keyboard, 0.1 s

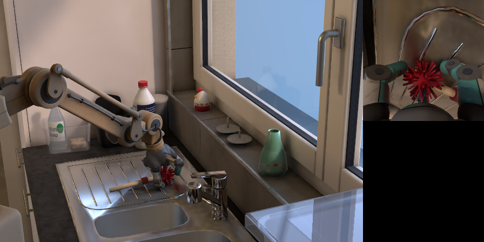R -79 873 1851, 21 95 22, -95 25 -19, 64, tips 0 -42 120, 38 22 119, -36 21 120. Camera 907, -1 35 94, 100 3 0

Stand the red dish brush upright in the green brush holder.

> x19 thumb 0 1 -1 index -2 -1 -1 middle 4 -2 -1
